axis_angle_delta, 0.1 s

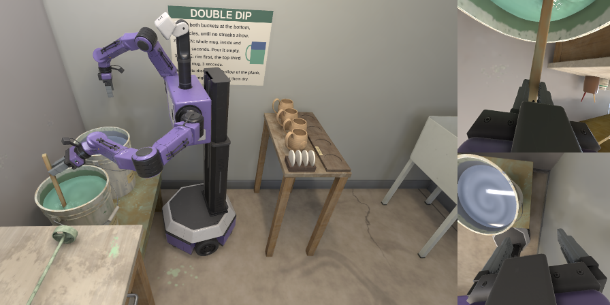R 437 -391 972, 0 0 -100, 0 -100 0, 94. L 656 215 903, 90 14 -42, -15 99 2, 21. Base. Camera 254 1198 1629, -29 -75 -60, -95 32 5

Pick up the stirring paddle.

right position: 0.0 0.0 0.0; rotation: 0.99 0.10 -0.12 0.1
left position: 1.2 -6.0 0.1; rotation: -0.99 -0.08 -0.11 2.3; gripper: 0.0
